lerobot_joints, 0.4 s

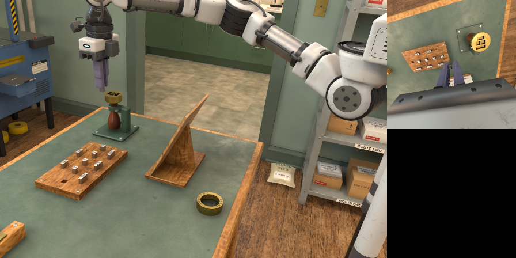R joints 11 111 -96 63 -68 94 38, 823 233 192, -1 0 -100, 24 -97 0, 10. Torso joints 673. Base. Camera 169 831 497, 46 -77 -44, -83 -55 8
{"j1.pos": 11.0, "j2.pos": 110.9, "j3.pos": -96.4, "j4.pos": 63.5, "j5.pos": -68.1, "j6.pos": 94.0, "j7.pos": 38.3, "grip.pos": 9, "t1.pos": 673.1, "forward.pos": 0.0, "left.pos": 0.0, "turn_left.pos": 0.0}

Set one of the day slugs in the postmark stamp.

{"j1.pos": 17.9, "j2.pos": 109.3, "j3.pos": -96.9, "j4.pos": 63.9, "j5.pos": -69.5, "j6.pos": 92.9, "j7.pos": 31.6, "grip.pos": 0, "t1.pos": 673.1, "forward.pos": -0.1, "left.pos": 0.1, "turn_left.pos": 0.0}
